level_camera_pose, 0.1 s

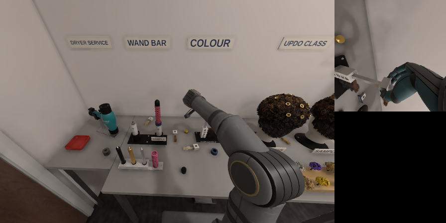R 229 366 512, 70 72 -2, 4 -1 100, 25, tips 12 21 104, 18 58 105, 3 59 105. Base. Camera 577, 0 58 82, 100 0 0
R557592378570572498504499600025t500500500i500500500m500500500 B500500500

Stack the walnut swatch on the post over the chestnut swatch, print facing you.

R557608378570572498504499600010t501512497i500492498m500496499
